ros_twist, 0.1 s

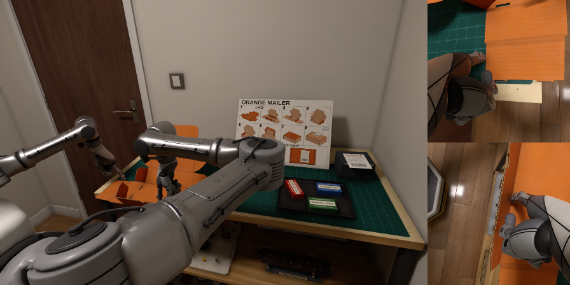R 532 -108 920, -28 -61 -74, 32 67 -67, 0, tips 29 90 94, 29 154 105, 6 44 69, -10 41 63. L 656 331 886, -28 40 -87, -49 72 49, 0, tips 29 -91 94, 26 -154 106, 5 -43 69, -11 -41 64. Base. Camera -42 -444 1419, 86 30 -41, 29 -95 -7

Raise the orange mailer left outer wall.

right_twist: {linear: {x: 0.030, y: 0.017, z: 0.005}, angular: {x: 0.00, y: 0.00, z: 0.00}}
right_gripper: {position: 0.000}
right_thumb: {thumb_x: 0.000, thumb_y: 0.000, thumb_z: 0.000}
right_index: {index_x: 0.000, index_y: 0.000, index_z: 0.000}
right_middle: {middle_x: 0.000, middle_y: 0.000, middle_z: 0.000}
right_ring: {ring_x: 0.000, ring_y: 0.000, ring_z: 0.000}
left_twist: {linear: {x: 0.013, y: -0.001, z: 0.020}, angular: {x: 0.00, y: 0.00, z: 0.00}}
left_gripper: {position: 0.000}
left_thumb: {thumb_x: 0.000, thumb_y: 0.000, thumb_z: 0.000}
left_index: {index_x: 0.026, index_y: -0.028, index_z: -0.024}
left_middle: {middle_x: 0.000, middle_y: 0.000, middle_z: 0.000}
left_ring: {ring_x: 0.000, ring_y: 0.000, ring_z: 0.000}
cmd_vel: {linear: {x: 0.000, y: 0.000}, angular: {z: 0.00}}
